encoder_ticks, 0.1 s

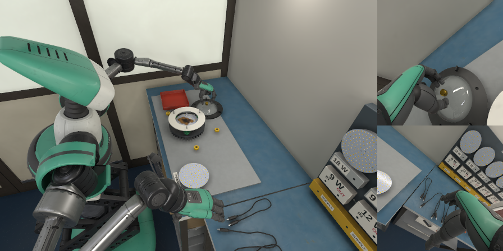R joints 112 110 -69 132 -87 79 -157, 387 -391 1017, 0 0 -100, 100 0 0, 96, tips 15 -12 123, 21 106 124, 4 106 125, -13 107 122, -28 104 102. L joints 117 56 -112 86 75 -47 38, 667 302 865, 3 1 -100, -100 2 -3, 34, tips 15 -22 125, 24 -71 125, 6 -71 125, -10 -41 63, -22 -39 58. Torso joints 167. Base. Camera 296 -664 1605, 19 72 -67, 96 -27 -1
3318,3299,1258,3544,1057,2948,263,96,15,-12,123,21,106,124,4,106,125,-13,107,122,-28,104,102,3375,2681,776,3031,2900,1508,2486,34,15,-22,125,24,-71,125,6,-71,125,-10,-41,63,-22,-39,58,167,0,0,2048

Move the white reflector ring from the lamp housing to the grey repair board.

3318,3299,1258,3544,1057,2948,263,96,15,-12,123,21,106,124,4,106,125,-13,107,122,-28,104,102,3385,2684,785,3030,2912,1491,2473,34,15,-23,125,23,-71,125,6,-71,125,-10,-41,65,-21,-39,59,167,0,0,2048
